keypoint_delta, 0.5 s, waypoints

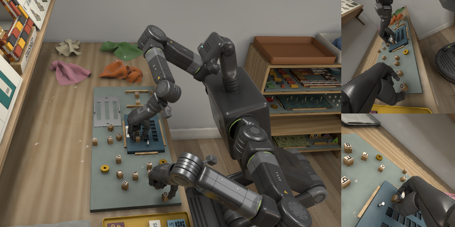R -57 845 1004, -1 100 0, -99 -1 -16, 8, tips 15 31 124, 15 63 126, 6 45 62, -11 43 56, -22 42 51. L 52 833 737, 0 100 0, 53 0 -85, 18, tips 15 -23 124, 15 -70 125, 6 -43 74, -10 -40 66, -22 -39 59. Base. Camera 894, 5 58 81, 100 -8 0

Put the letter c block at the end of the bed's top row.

R481462497513499502490499499t500492500i499508500m500499509r500498507l501498506 L500500501502500494498500502t500501500i500500501m500500500r500499499l500500500 B499500500
